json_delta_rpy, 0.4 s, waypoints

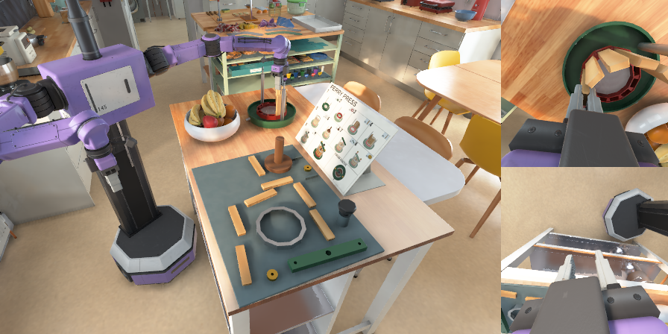R 440 -215 1061, 0 0 -100, -98 18 0, 38. L 392 738 1049, 0 0 -100, 14 -99 0, 11. Base. Camera 1213 -430 1674, -51 58 -64, 76 65 -1

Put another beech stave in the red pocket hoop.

{"right": {"position": {"x": 0.0, "y": 0.1, "z": 0.0}}, "left": {"position": {"x": -0.1, "y": 0.1, "z": -0.1}, "grip": 0.24}}
